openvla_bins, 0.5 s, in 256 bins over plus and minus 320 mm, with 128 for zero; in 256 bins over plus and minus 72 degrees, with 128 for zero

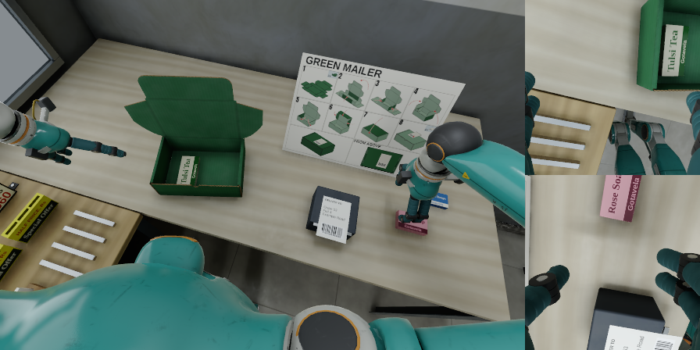R 347 58 610, 15 47 87, -5 88 -46, 76, tips 0 -47 145, 12 46 147, -12 46 147. L -410 -48 595, 18 21 96, 98 -4 -17, 126, tips 0 75 145, 12 -74 147, -12 -74 147. Base. Camera 706, 1 -47 -88

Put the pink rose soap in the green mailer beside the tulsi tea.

158 146 146 128 138 146 155 128 128 128 128 128 128 128 128 128 128 128 128 128 128 128 255 128 128 128 128 128 128 128 128 128 128 128 128
